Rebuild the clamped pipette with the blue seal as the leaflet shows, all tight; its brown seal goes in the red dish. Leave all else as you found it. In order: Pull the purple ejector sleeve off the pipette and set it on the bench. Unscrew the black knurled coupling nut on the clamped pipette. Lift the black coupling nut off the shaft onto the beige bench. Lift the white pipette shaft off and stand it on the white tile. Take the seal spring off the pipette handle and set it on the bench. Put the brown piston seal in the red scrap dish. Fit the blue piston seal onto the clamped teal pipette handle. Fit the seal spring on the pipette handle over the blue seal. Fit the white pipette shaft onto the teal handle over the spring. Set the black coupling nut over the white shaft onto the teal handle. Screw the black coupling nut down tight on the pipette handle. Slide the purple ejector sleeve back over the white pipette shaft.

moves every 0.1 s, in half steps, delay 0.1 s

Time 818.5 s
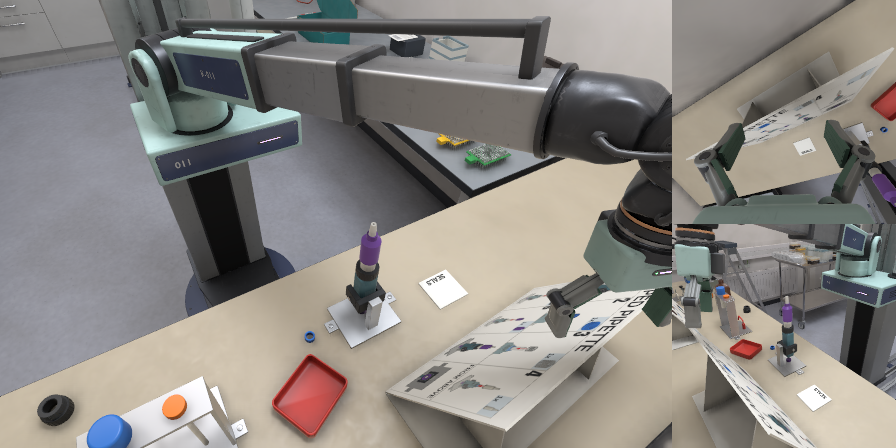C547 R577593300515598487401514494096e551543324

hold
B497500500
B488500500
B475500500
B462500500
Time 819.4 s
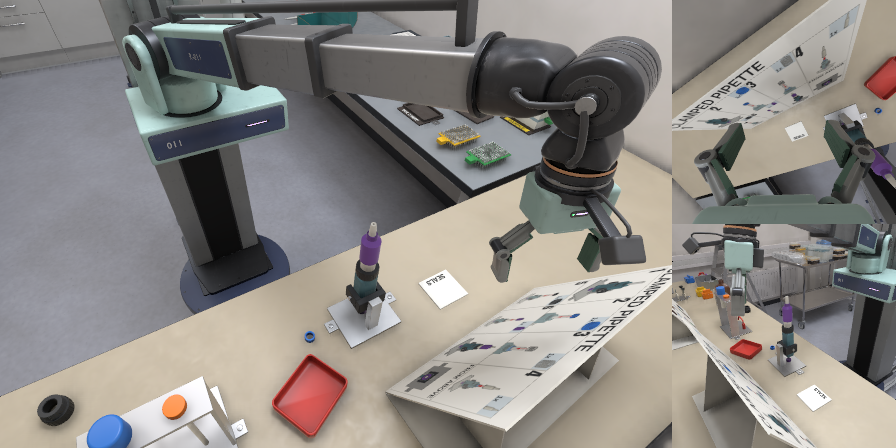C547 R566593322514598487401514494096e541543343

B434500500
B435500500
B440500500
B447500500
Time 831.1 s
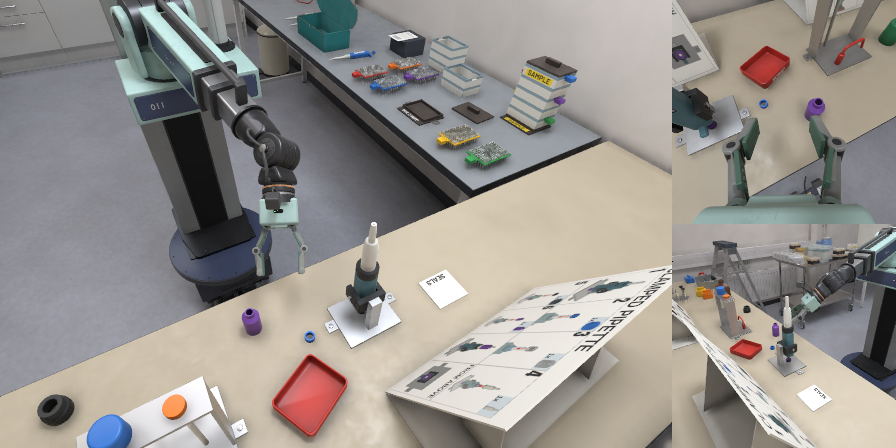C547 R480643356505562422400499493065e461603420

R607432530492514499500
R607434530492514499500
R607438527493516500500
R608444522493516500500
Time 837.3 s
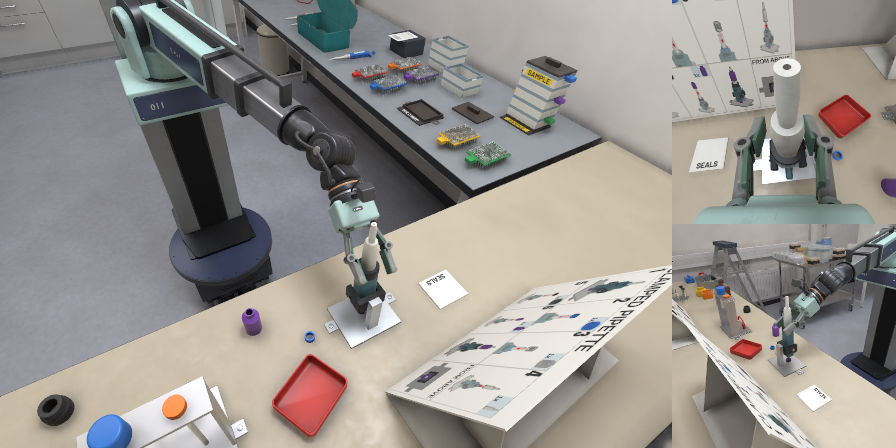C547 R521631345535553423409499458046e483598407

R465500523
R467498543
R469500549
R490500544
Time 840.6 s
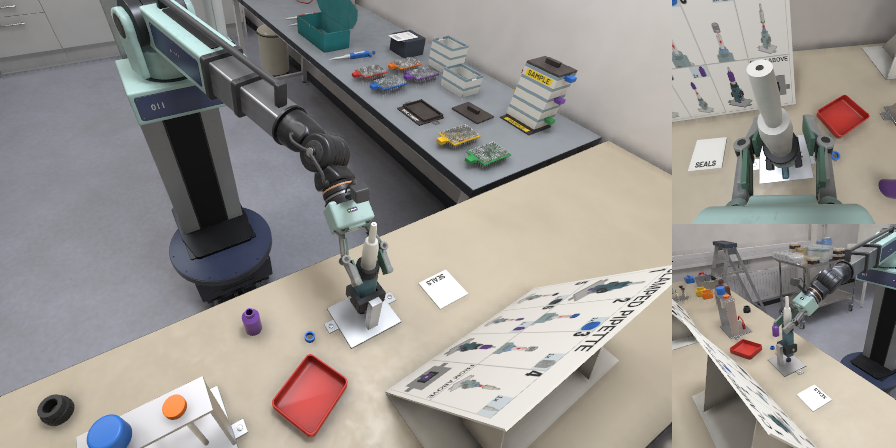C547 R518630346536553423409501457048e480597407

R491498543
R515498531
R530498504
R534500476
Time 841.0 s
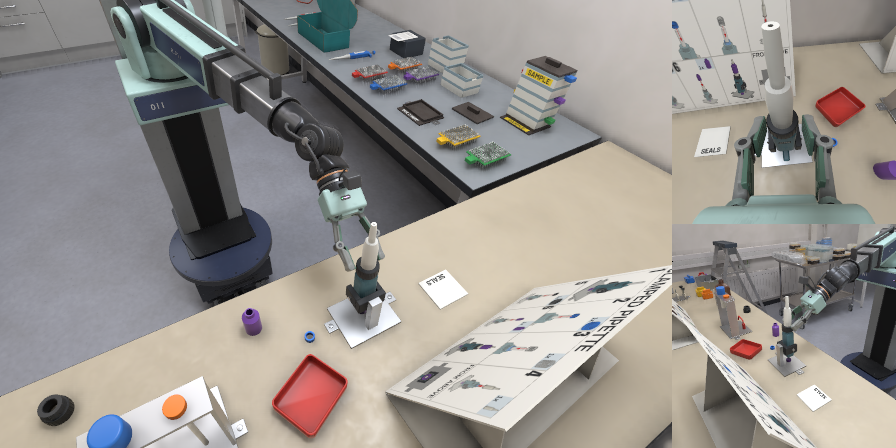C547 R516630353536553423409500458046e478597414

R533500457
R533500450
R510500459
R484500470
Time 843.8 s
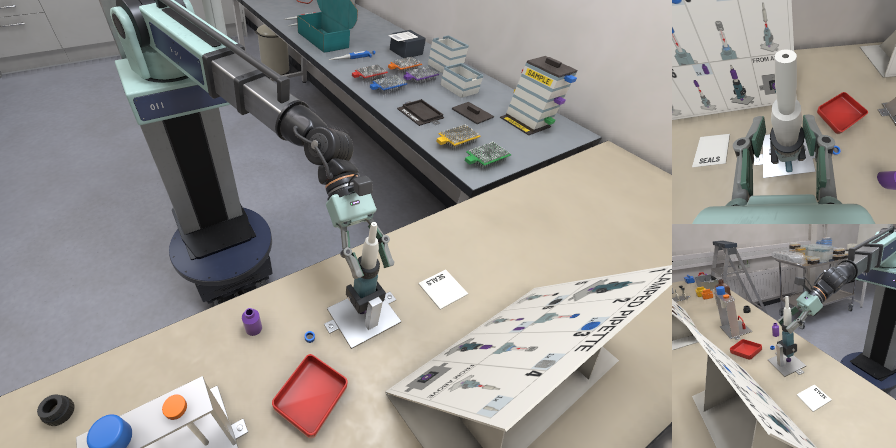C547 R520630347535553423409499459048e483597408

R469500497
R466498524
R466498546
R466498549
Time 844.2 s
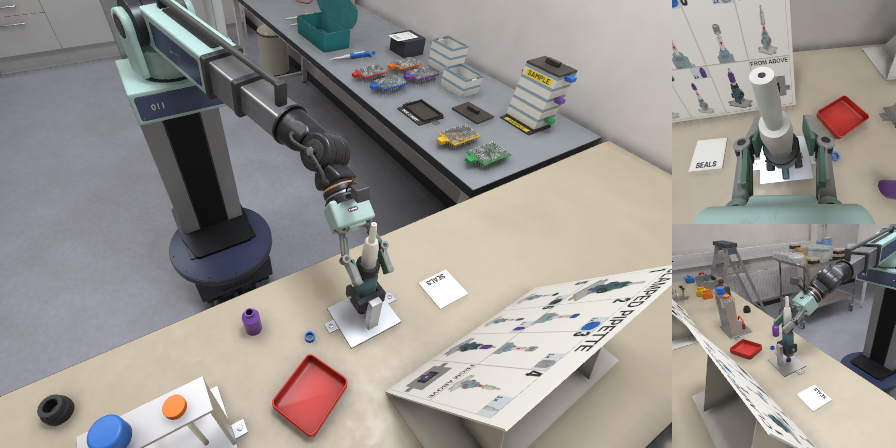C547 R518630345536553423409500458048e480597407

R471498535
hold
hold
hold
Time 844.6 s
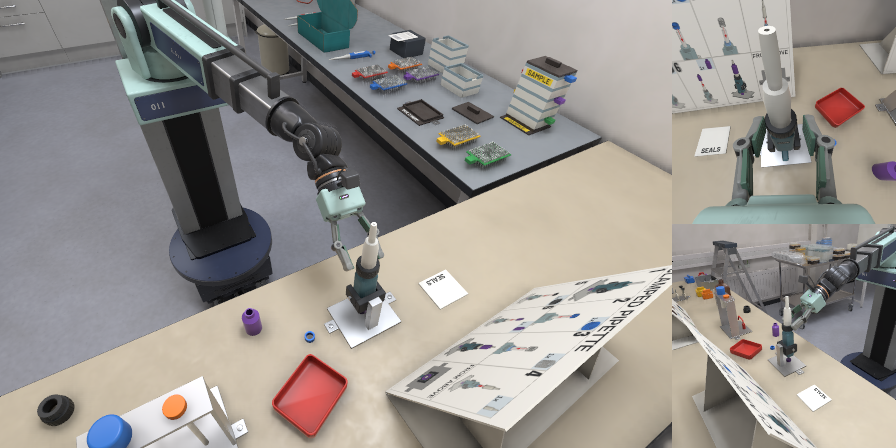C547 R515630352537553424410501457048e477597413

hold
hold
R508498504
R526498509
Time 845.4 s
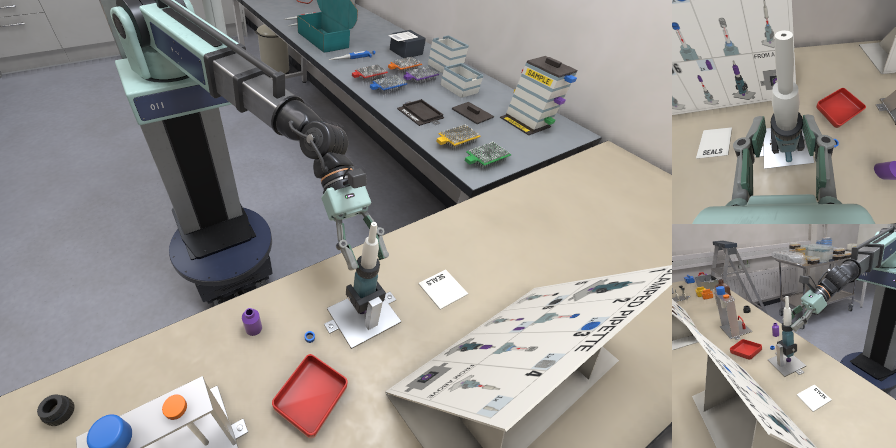C547 R518629351535553423409500459048e480596413

R509500457
R482500471
R467500499
R464498525
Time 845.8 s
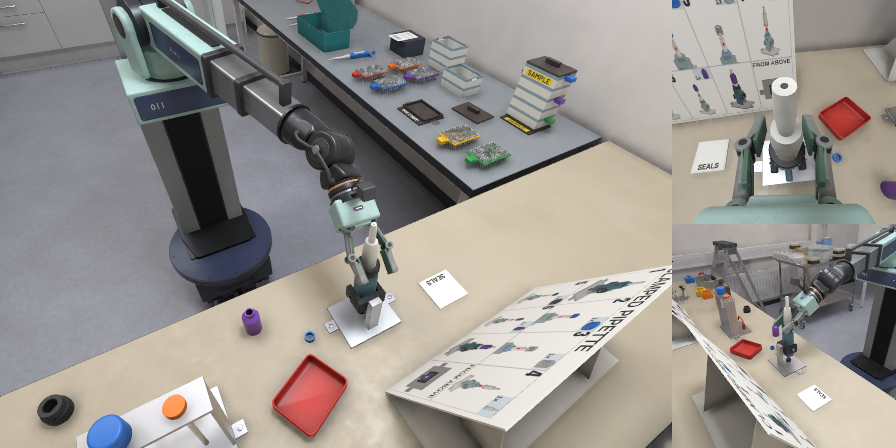C547 R520630344536553423409500458046e483597406

R468502545
R470502548
R493502542
R518500529
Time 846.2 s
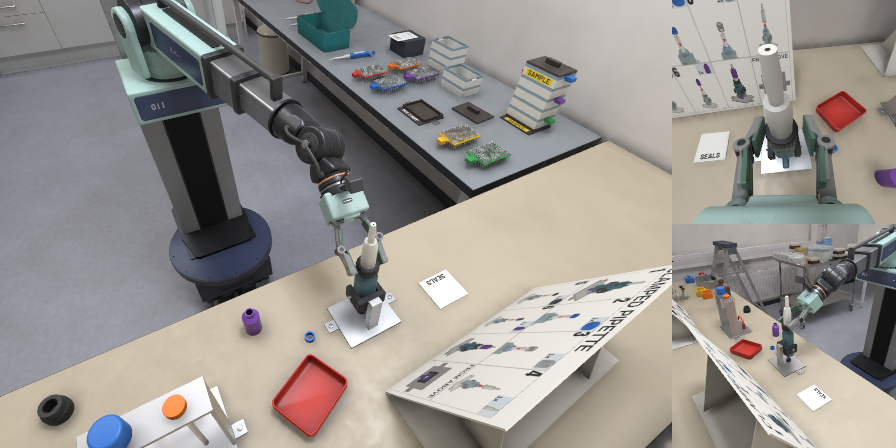C547 R516629350537553423410501457048e478596411

R533500501
R536500475
R533500457
R531502451
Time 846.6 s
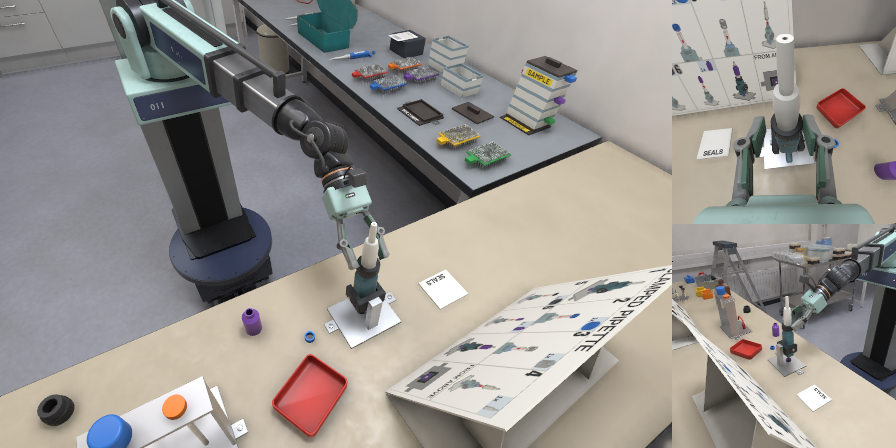C547 R518629351535553423409500459048e481596413

R508500460
R483500473
R465500503
R463498531
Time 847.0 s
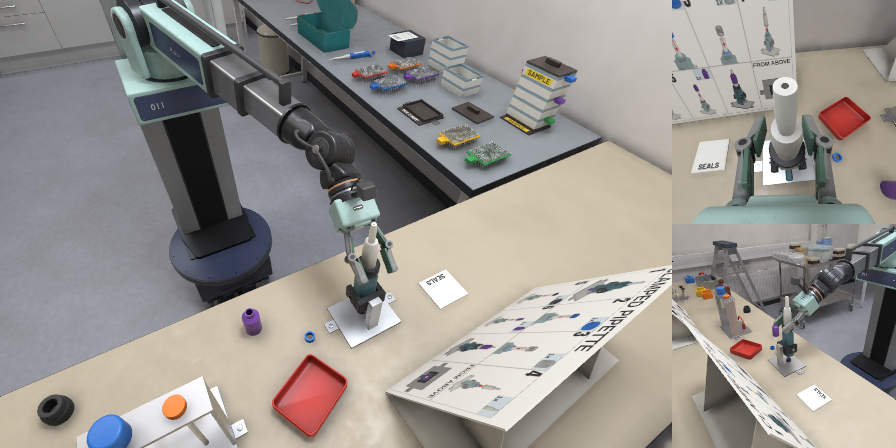C547 R520629344536553423409500458046e483596406

R480500541
R496502530
R504502512
R505500504
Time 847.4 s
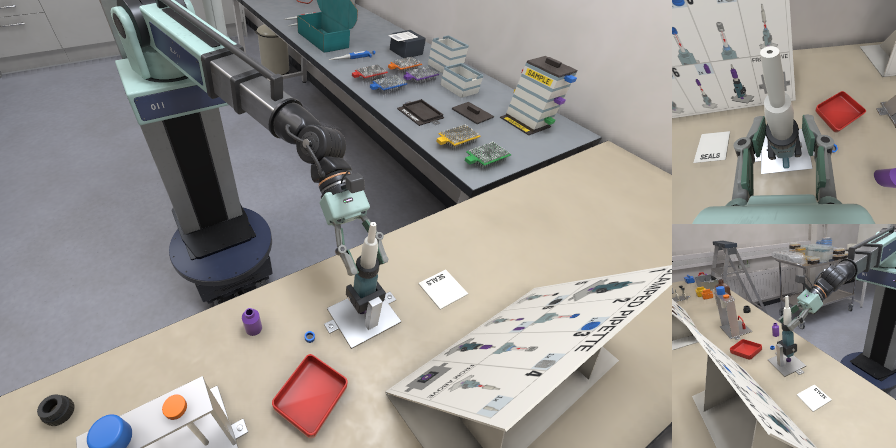C547 R517629349536553423409501458046e479596411

hold
hold
R503500500500500500460
R501500502500500500460
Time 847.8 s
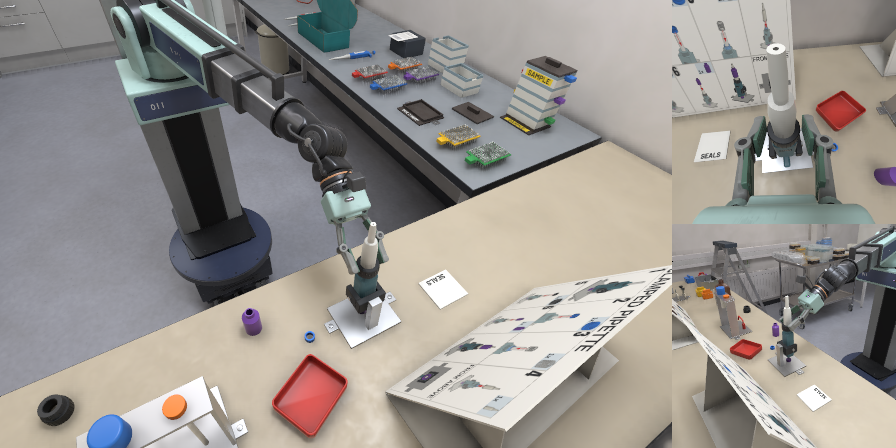C547 R517629350536553423409500458046e479596411

R500500500500500500460
hold
R500500500500500500490
R500500500500500500490
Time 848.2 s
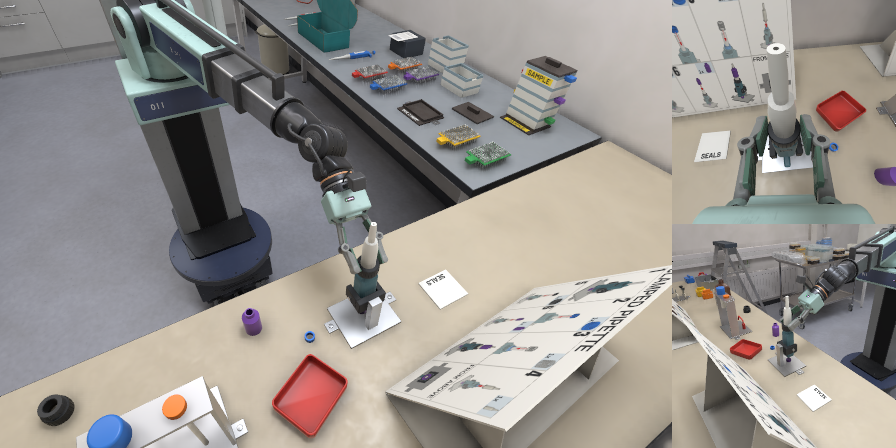C547 R517629350536553423409500458041e480596411

R500498500500500500490
R500492500
R500490500
R500492500
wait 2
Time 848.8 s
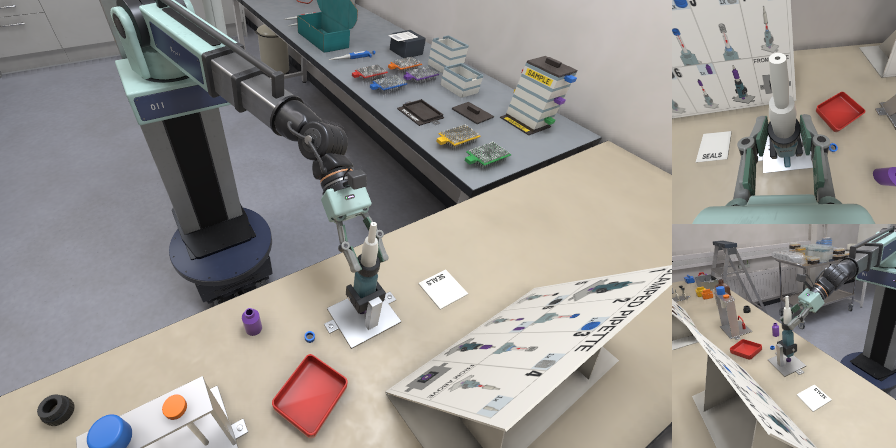C547 R517628350536553423409500458041e480595411

hold
R500486500
R500470500
R500448500
R500434500
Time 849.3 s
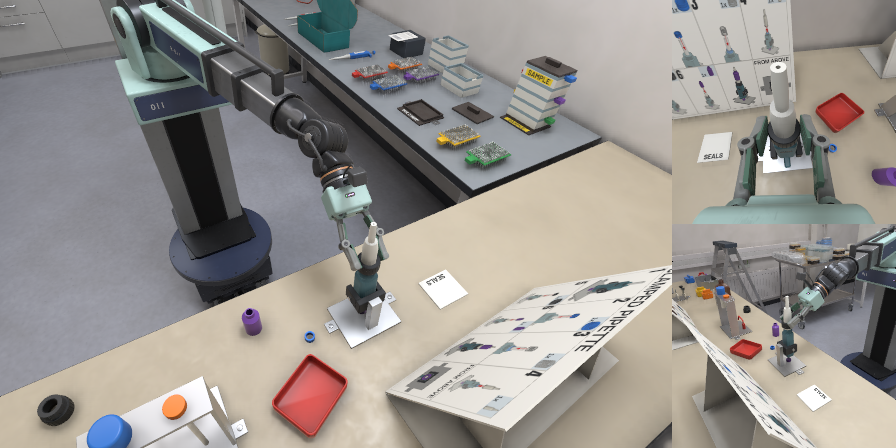C547 R517626350536553423409500458041e480593411

R500424500
R500422500
R500422500
R502420499
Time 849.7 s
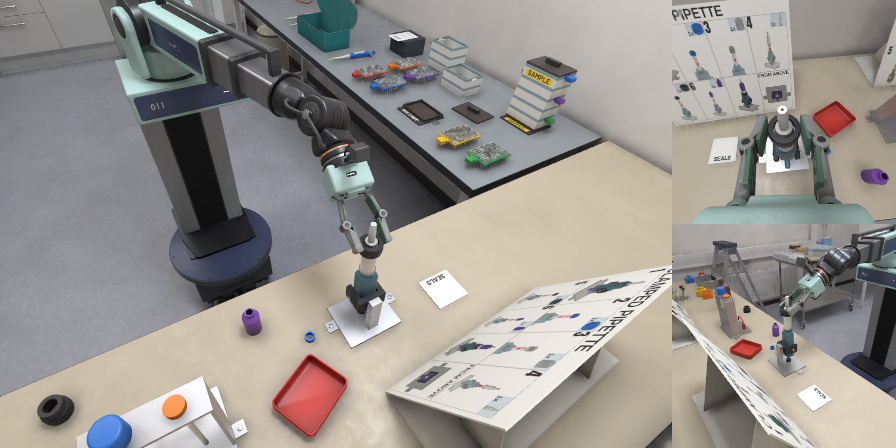C547 R517614350536553423409500458041e479583411

R500422500
R502424503
R512436521500498500500
R523454540500496500500
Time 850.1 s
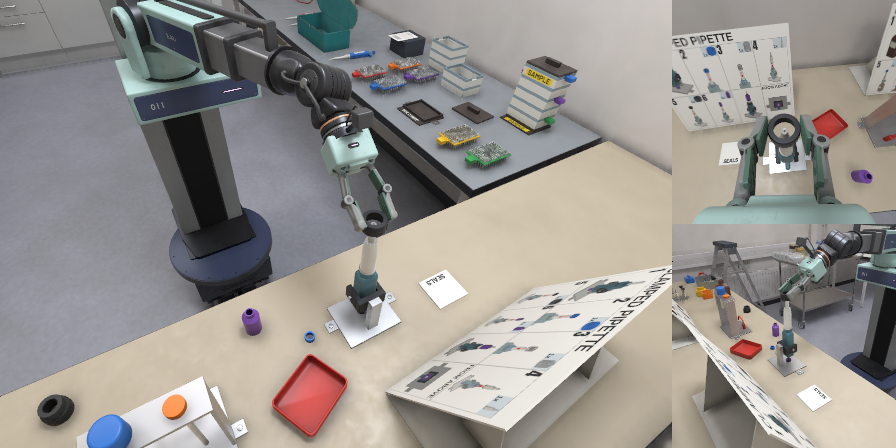C547 R518600350536553423409500458041e480572411

R532494556500492500500
R534532562500492500500
R532576556500492500500
R529604551500492500500
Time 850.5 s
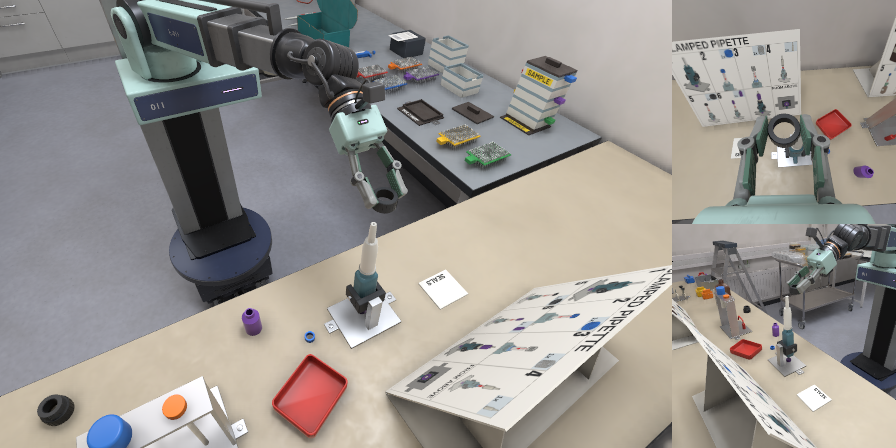C547 R522597358538553425411500455041e482569418

R525620546500492500500
R524624544500490500500
R524626544500492500500
R524626542500492500500
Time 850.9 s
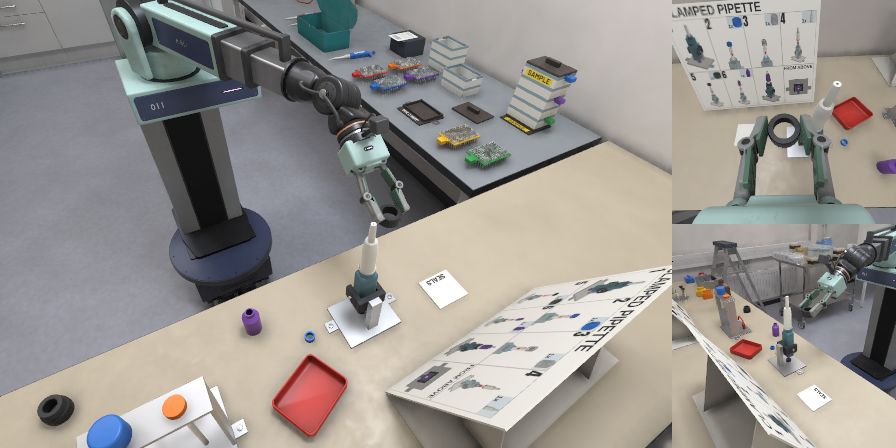C547 R527616366542553426413500451041e484585424

R524626542502492499500
R523626543503492500500
R523626543503492500500
R523622543501492502500
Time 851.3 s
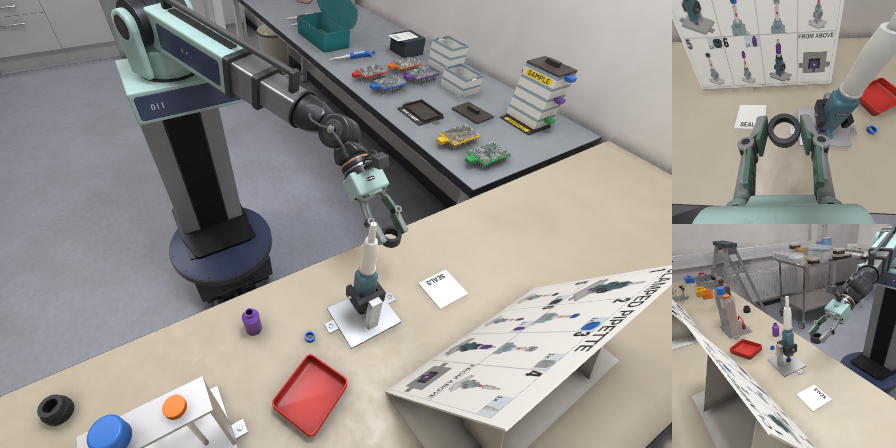C547 R531638374546553428415500447041e486603429

R517612532500494500500
R512598524
R506576513
R503554505501498502500
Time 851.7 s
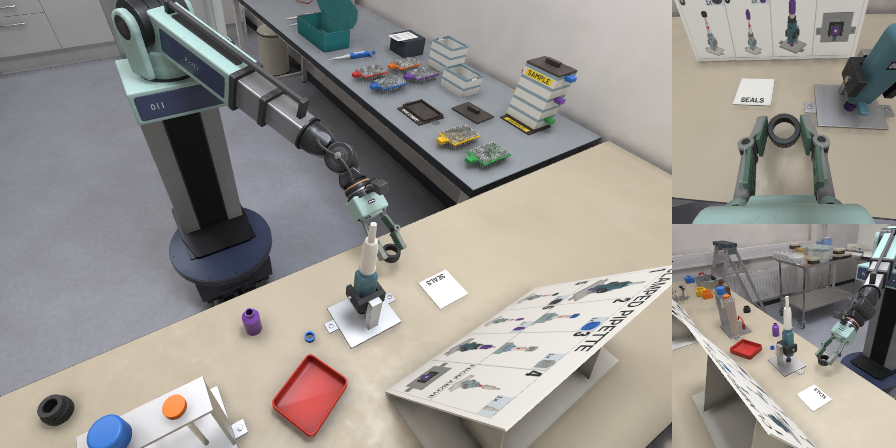C547 R534658380548553430417500444041e488620433

R501532502
hold
hold
hold
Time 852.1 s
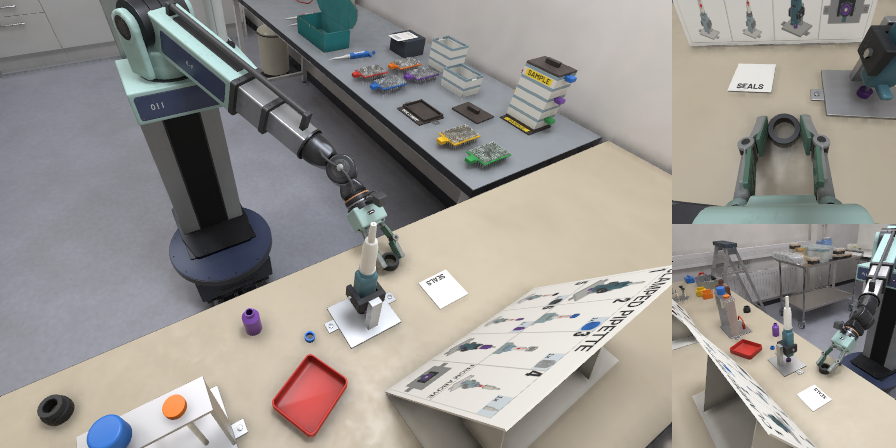C547 R535665380548553430418500443041e488626433

hold
R499502498
R499504498
R500506500
R500506500500500500523
R500506500
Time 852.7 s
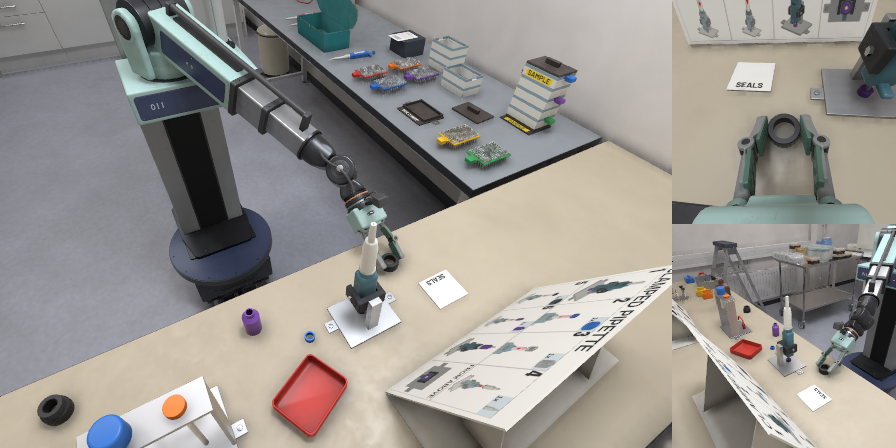C547 R535666380548553431418500443041e488627433

hold
hold
hold
hold
R492492510
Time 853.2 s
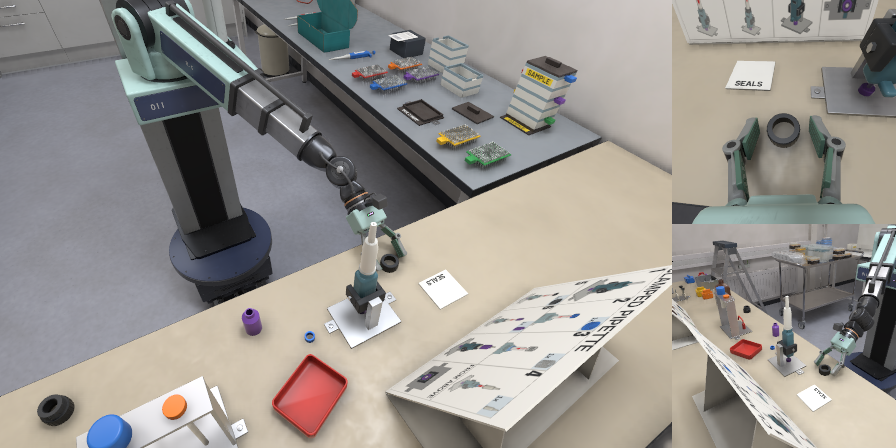C547 R535666380548553431418500443064e488627433

R485482518
R472458522502502499500
R463438517503502500488
R458416493504504502500
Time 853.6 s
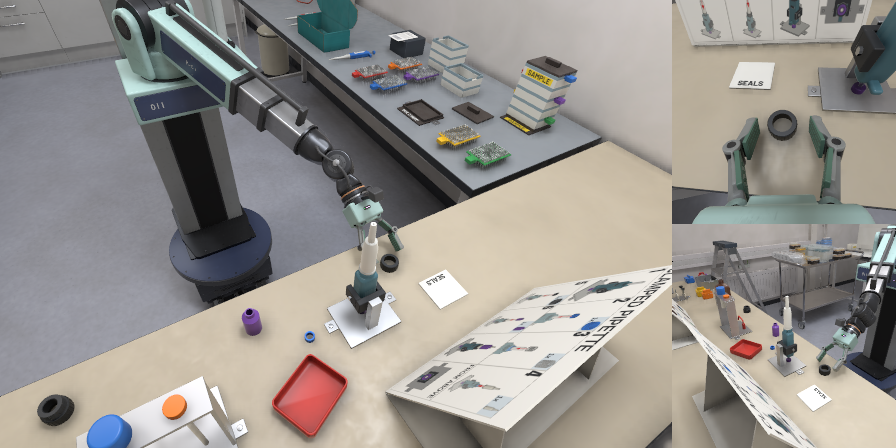C547 R532662383548553431418500443064e486625435

R457400467505506504500
R459392448505508504500
R460388443505510504500
R459388441505510504500
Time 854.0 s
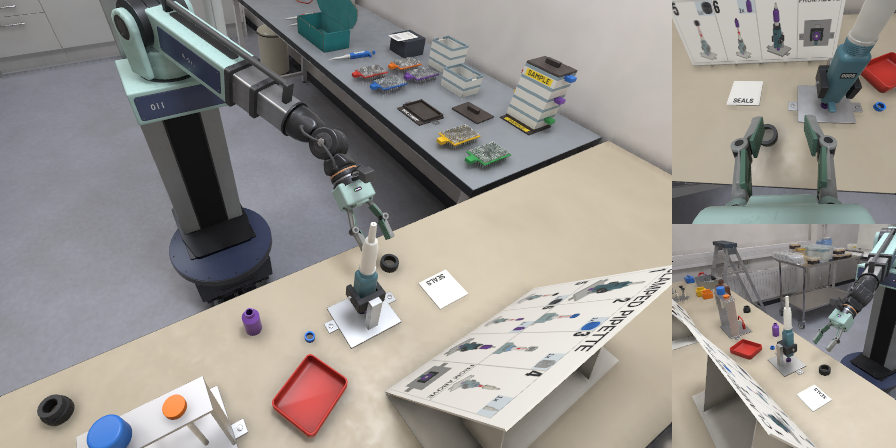C547 R524645378544557431416500446052e480610433

R460388440507510503500
R461392442507508503500
R464400442505510504500
R473428438506512505500
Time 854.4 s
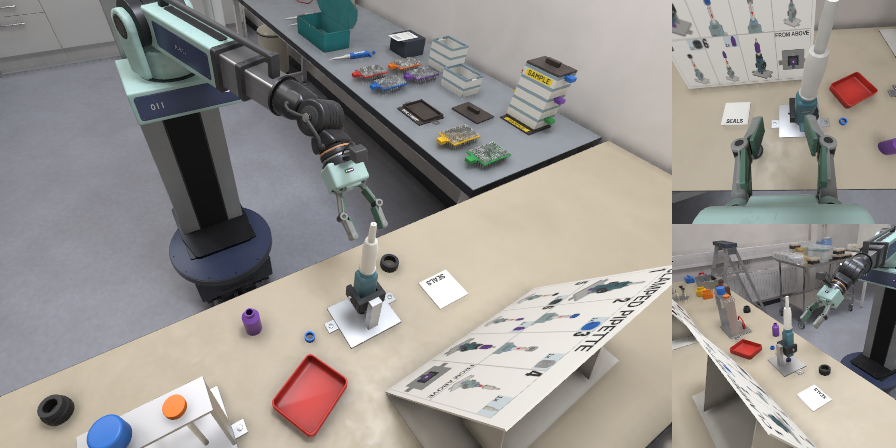C547 R517626368540561431413501451052e477592425

R485460430509514506500
R499494432
R509518440504506502500
R515532452501504502500
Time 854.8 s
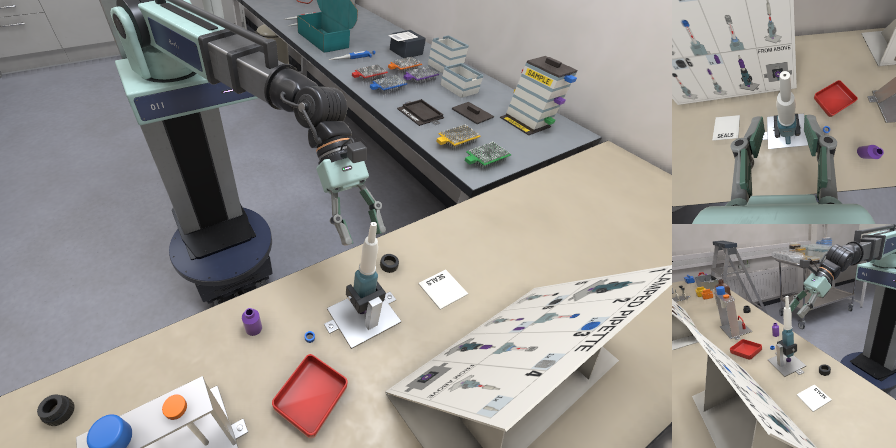C547 R515619356533565431410500457052e478582414

R519536457
R516534464
R514528471
R507518483
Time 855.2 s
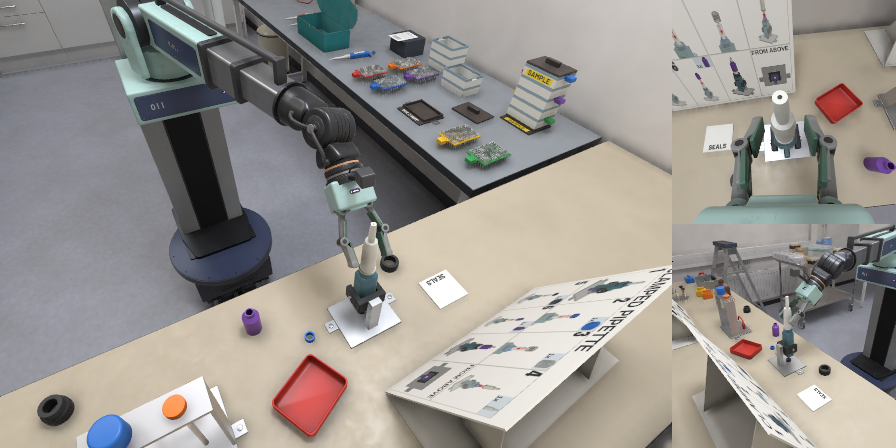C547 R518625349532565431409500458052e482586407

R504508492
hold
R500500500500500500460
R502500499500500500460
R500500500500500500460
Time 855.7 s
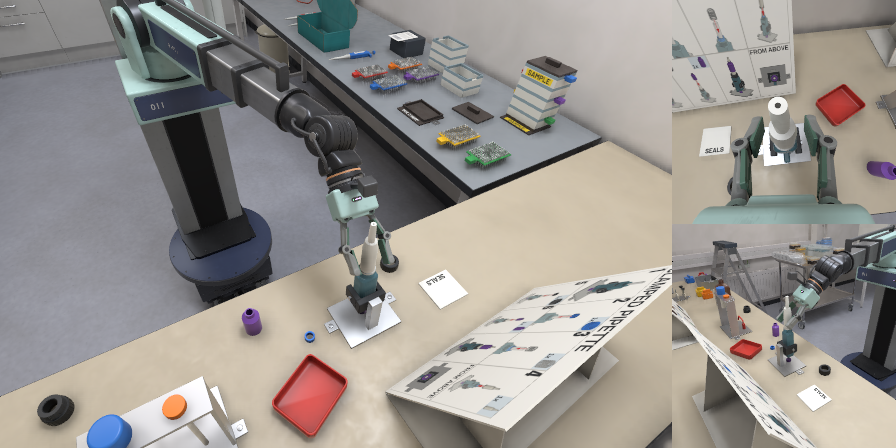C547 R519627347532565431409500458052e483588404

R500500500500500500460
R500500500500500500466
hold
hold
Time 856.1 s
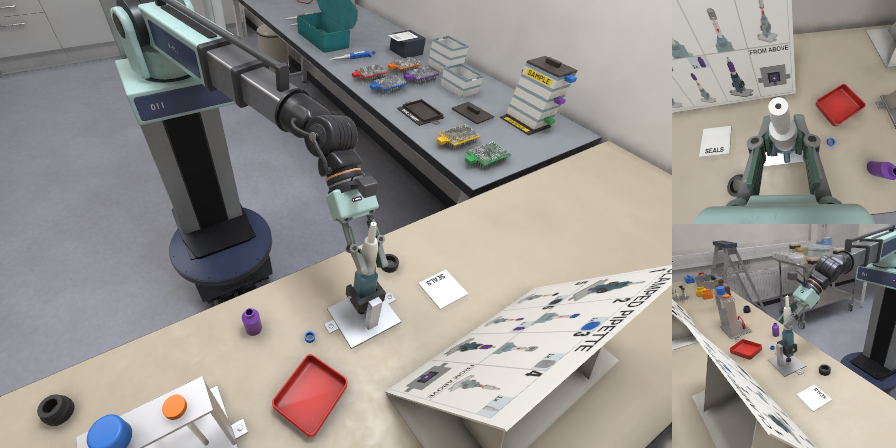C547 R519627347532565431409500458025e483588404

hold
R500488500
R500472500
R500450500
R500438500
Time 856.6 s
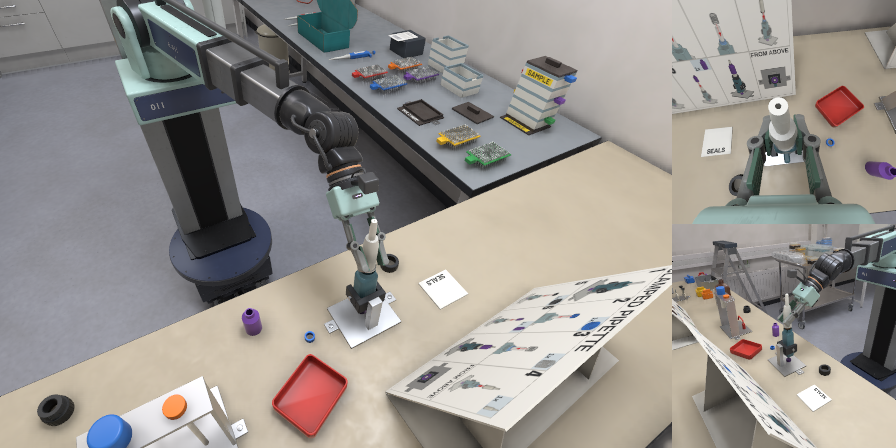C547 R519624347532565431409500458025e483587404

R500428500
R506428501
R522438504500498500500
R543458506500496500500
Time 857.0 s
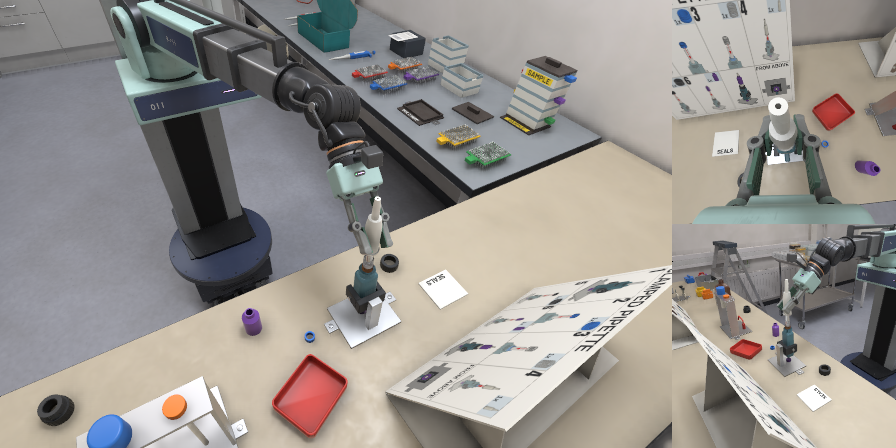C547 R519612347532565431409500458025e483577404

R562492508500494500500
R569532508500492500500
R567572509500492500500
R562598508499492498500
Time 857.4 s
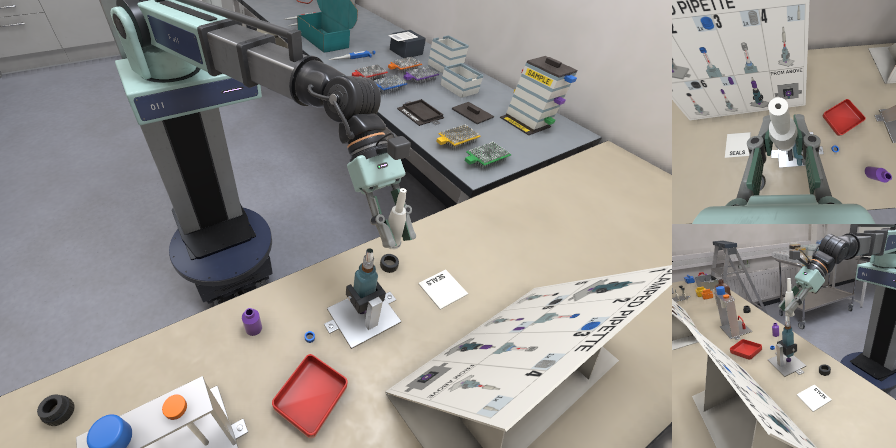C547 R529612348534566433411500455025e491574404

R556610510500494500500
R556614510500494500500
R556616510500494500500
R555616508500492500500
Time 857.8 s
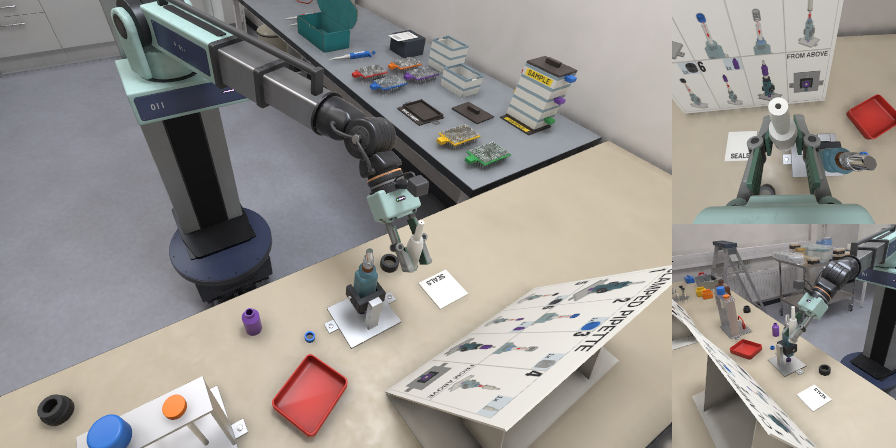C547 R540630350537565434413500451025e499590404

R552616508502492499500
R550614509502494499500
R539604507502496499500
R527592503500496500500
